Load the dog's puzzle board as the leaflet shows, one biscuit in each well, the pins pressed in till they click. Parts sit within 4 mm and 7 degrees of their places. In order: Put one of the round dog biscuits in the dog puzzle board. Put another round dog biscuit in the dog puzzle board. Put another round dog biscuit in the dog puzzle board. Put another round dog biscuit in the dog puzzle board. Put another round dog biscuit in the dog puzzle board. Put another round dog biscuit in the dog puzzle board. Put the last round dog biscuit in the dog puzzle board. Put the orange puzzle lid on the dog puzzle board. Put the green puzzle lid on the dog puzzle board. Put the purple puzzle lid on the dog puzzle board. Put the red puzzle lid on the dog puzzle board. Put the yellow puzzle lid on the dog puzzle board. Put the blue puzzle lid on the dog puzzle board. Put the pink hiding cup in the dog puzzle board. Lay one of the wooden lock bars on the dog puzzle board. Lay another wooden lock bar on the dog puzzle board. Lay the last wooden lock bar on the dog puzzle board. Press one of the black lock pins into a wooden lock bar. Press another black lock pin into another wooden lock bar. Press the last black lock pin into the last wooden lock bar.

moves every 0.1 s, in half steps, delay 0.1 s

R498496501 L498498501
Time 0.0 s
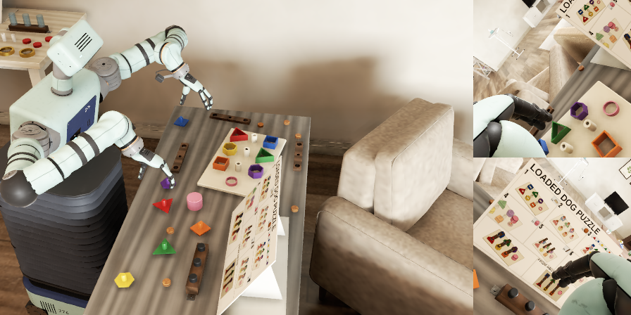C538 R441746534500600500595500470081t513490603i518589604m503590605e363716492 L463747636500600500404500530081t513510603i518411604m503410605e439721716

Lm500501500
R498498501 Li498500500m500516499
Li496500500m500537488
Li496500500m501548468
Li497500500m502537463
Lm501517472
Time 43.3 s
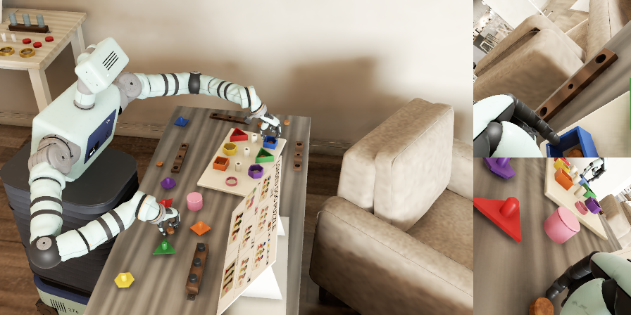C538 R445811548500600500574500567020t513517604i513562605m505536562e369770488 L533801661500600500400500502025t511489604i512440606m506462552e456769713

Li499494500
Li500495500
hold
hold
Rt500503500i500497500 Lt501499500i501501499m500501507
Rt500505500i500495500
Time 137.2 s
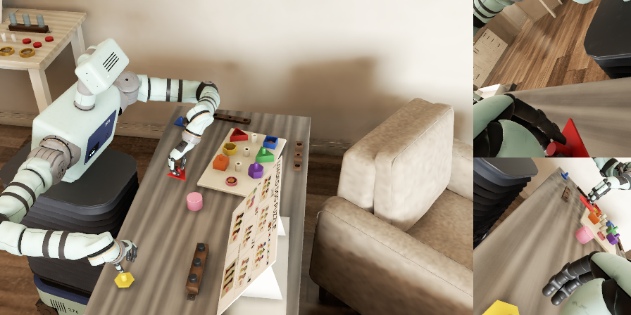C538 R417798497501600501530499595032t513517604i518561605m503562605e340749486 L455787604500600499566501575008t513471604i519450605m503450605e468761690

R493508500 L566500603503478501500
L567500602503478501500
L567500602502478499500
L565498601500478500500
L565498601500478500500
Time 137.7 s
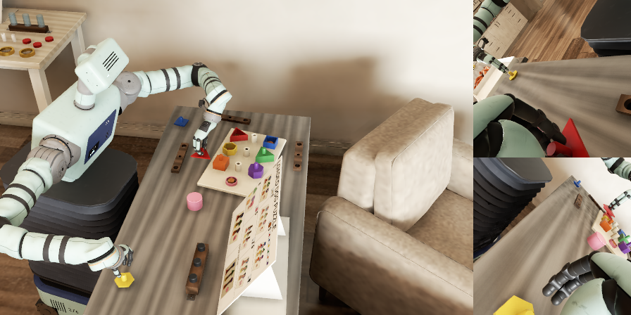C538 R416799497501600500528499596032t513517604i518561605m503562605e341750486 L472787629500600500550500587008t513471604i519450605m503450605e457756716

L566500603503478501500
L567500602503478501500
L567500602502476499500
L565504601502476499500
L562508598502478499500
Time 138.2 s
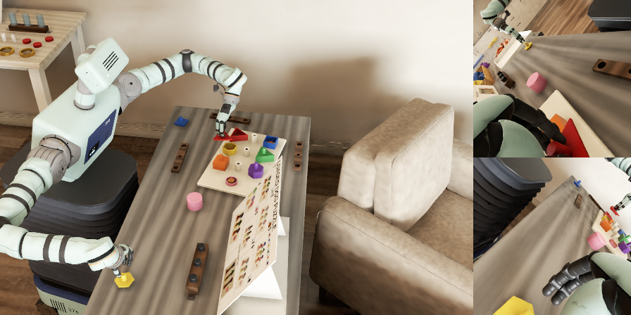C538 R416799497501600500528499596032t513517604i518561605m503562605e341750486 L490787656500600500530500595008t513471604i519450605m503450605e446750728

L551516583502482499500
L539524563502486499500
R496498500 L523524537502490499500
L509520518502494499500
L501510506
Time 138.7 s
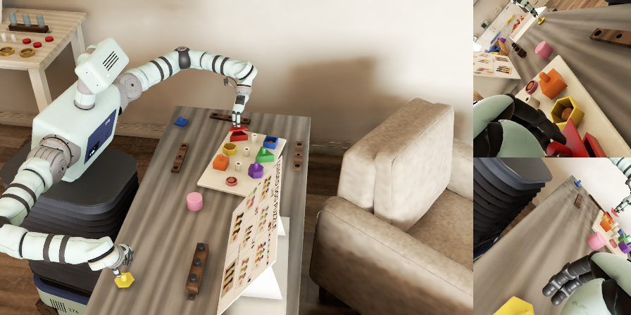C538 R416799497501600500528499596032t513517604i518561605m503562605e341750486 L501793673500600500517500599008t513471604i519450605m503450605e444751730

hold
L498498501t500493499i499505499
hold
hold
Lt501492498m501503499
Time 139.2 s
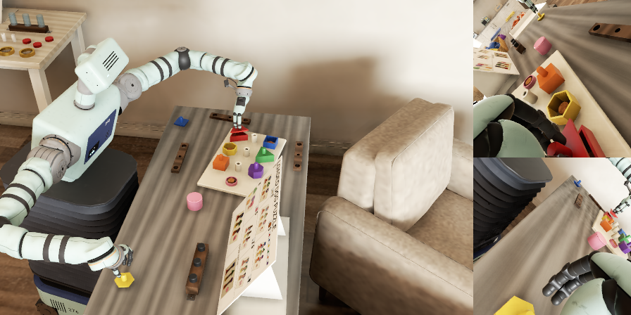C538 R416799497501600500528500596032t513517604i518561605m503562605e341750486 L501794673500600500516500599009t513472605i518449606m503450605e444751730

L497496499
hold
hold
Lt500491497i499506498
hold
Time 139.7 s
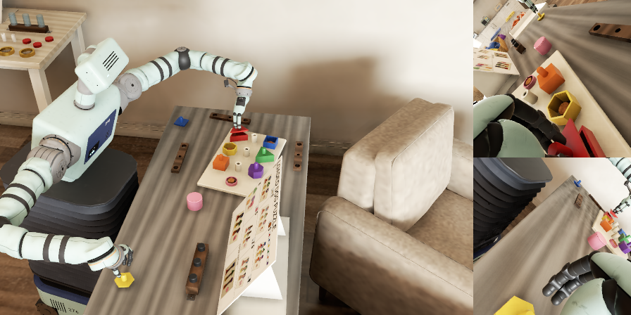C538 R416799497501600500528500596032t513517604i518561605m503562605e341750486 L501794673500600500516499599009t513472605i518449606m504450605e444751730

hold
R496512500498500501500 L497502502500502500500t501490497i499507498e505500497
R496526500t500504500i500497500m500499500 L497508502498504501500e504502495
R496526500t500501500i500498500m500498500 L497512502
R496520500500500500500t500502500i500499500m500499500 L497512502i500507497
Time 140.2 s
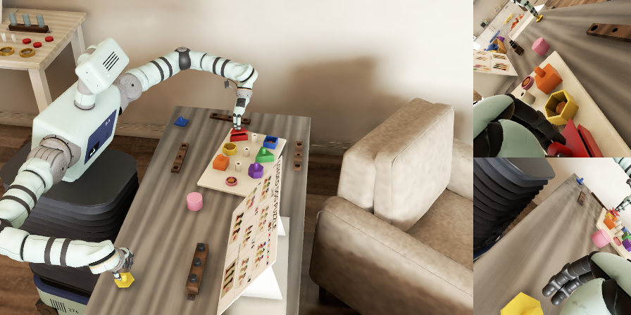C538 R416804497500600500528500596028t513519604i518560605m503561605e341753486 L501795673500600500518500598009t513472605i517449606m504450605e444751730

R497518502t500505499i500497499m500498499 L497514502
R498510501t500500501i500499500m501500500 L500508500t501489496
R498504501t500503500i500497500m500499500 L498506501
Rt500499501i500500501 Lm500504498
Rt500503499i500499500 L498498501
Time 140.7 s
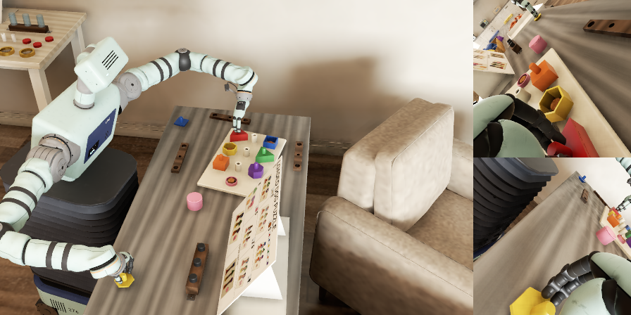C538 R416807497500600500528500596025t513521605i518557605m503559605e341756486 L501799673500600500518500598009t513471604i518450605m504450605e444752730

Rt500499500i500501500m500499500
hold
hold
hold
Rt500502500i500498500m500498500 Lt501492498i499506498m500503499
Rt500505500i500496500m500496500 Lt500497500i500502500m500501500
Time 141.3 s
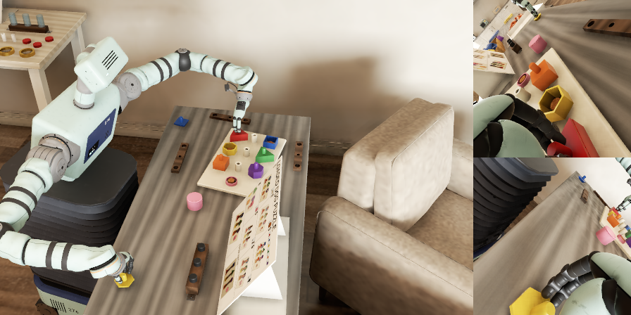C538 R416807497500600500528500596025t513521604i518558605m503558605e341756486 L501799673500600500518500598009t513471604i518450605m504450605e444753730

Ri500496500m500496500 Lt500501500i500499500m500499500
Rt500504500i500495500m500496500 Lt500501500i500499500
Rt500504500i500495500m500496500 Lt500502500i500498500m500498500
Rt500504500i500495500m500496500 Lt500502500i500498500m500497500
Rt500504500i500495500m500496500 Lt500506500i500494500m500493500
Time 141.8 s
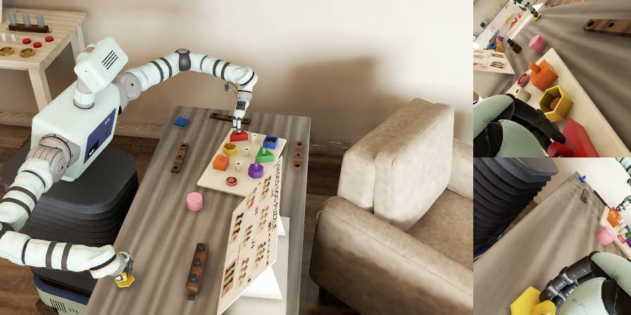C538 R416807497500600500528500596012t513527605i518551605m504552605e341755486 L501799673500600500518500598014t513474605i518447605m504448605e444753730

Rt500499500i499500500m500496500 Lt500509500i500491500m500490500
Ri500501500m500495501 Lm500492500
Rt500504499i500496499m500500499
Rt501510497i500493498m500500499
Rt500510498
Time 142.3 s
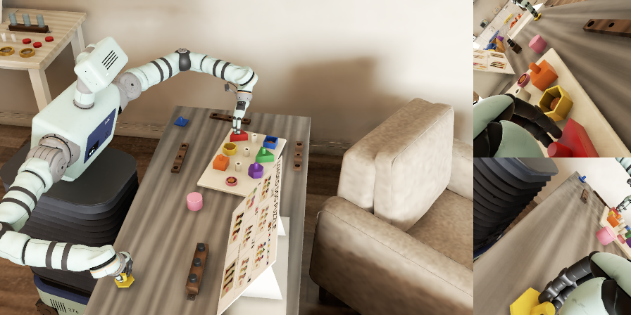C538 R416807497500600500528500596010t513528604i518550605m503550605e341755486 L501799673500600500518500598032t513483605i518438605m504438605e444753730

R497496502m500499499 L497494502
R497480502t501508498m500498499 L497482502
R498462504500502500500 L499466503i499500500
R503442512500506500500t501509497 L501450513500494500500
R510426524500512500500i499494498 L505440532500488500500
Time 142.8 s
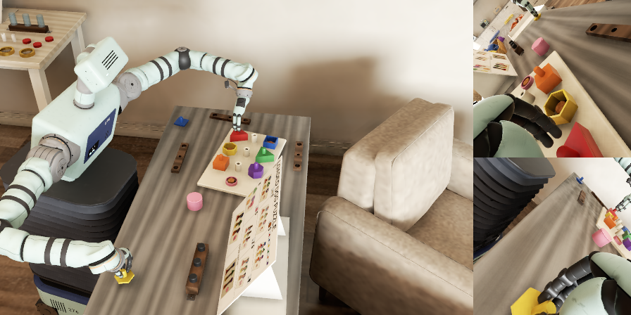C538 R417798499500600500531500595009t513528604i518550606m503551605e340750486 L501791676500600500515500599032t513483605i518438605m504438605e443749730

R523424552500514500500i499493498m500497499 L521444560500484500500
R535430580500516500500t501509497 L535456584500480500500
R545454597500518500500t501510497i500492497 L536476597500478500500
R552476607502518499500t501511497 L526488604502478499500
R554490610503518498500 L499494606502478499500e472490520
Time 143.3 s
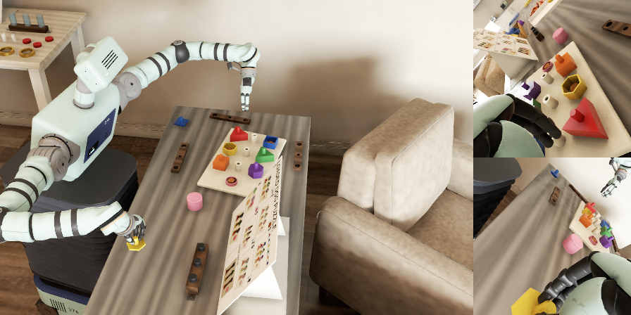C538 R429785523499600499546502589009t512529604i518549605m503550605e348745486 L509783700500600499495501600032t513483605i517438605m504438605e440744732

R552496611503518498500t502511497 L477496603502478499500e457498529
R553496613502518499500 L473496589502480499500e460514527
R555494612501518497500 L478496572500484500500e475514517
R555496612501518497500 L485500549500490500500e489512509
R555498612502518499500 L493500528
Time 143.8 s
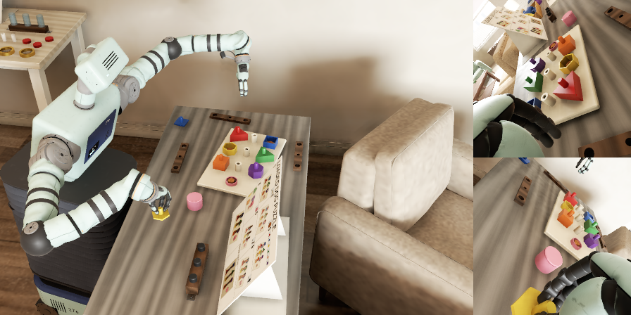C538 R442785550498600499560502580009t513529604i519549605m503550605e374757487 L505783719501600499481501598032t513483605i517438605m504438605e431745738

R556496614502518496500 L496498512
R555498612502518496500
R552496611501518497500
R553496613501516497500e609508578
R553498613501518497500e601508588
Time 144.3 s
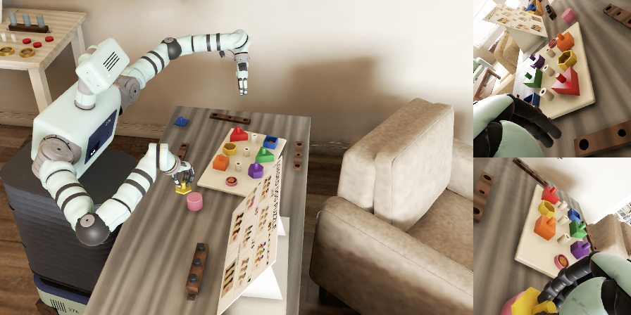C538 R458785581499600500572501569009t513529604i519549605m503550605e406759503 L505783721501600500481500598032t513483605i517438605m504438605e431745739

R552498611501518497500
R552498611501518497500
R554496610501518497500
R554496610500518496500
R552498611500518496500
